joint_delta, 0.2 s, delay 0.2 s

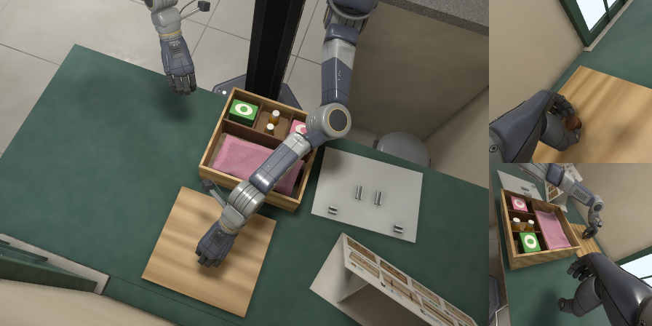R joints 73 90 -66 133 93 -74 24, 348 -156 181, -1 0 -100, 78 62 0, 49, tips 15 15 125, 21 79 126, 4 79 126, -12 79 122, -28 81 110. L joints 5 78 -67 30 63 -54 3, 742 64 44, 0 0 -100, -94 35 0, 31, tips 15 -25 124, 21 -71 125, 4 -73 125, -13 -74 121, -27 -76 109. Torso joints 502. Base. Camera 896 139 1130, -36 -6 -93, -32 94 7

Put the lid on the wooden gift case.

Rt500500500i500500500m500500500r500500500l500500500 L500500500501500500500492t500498501i500507500m500508500r500509500l499509500 B500500500
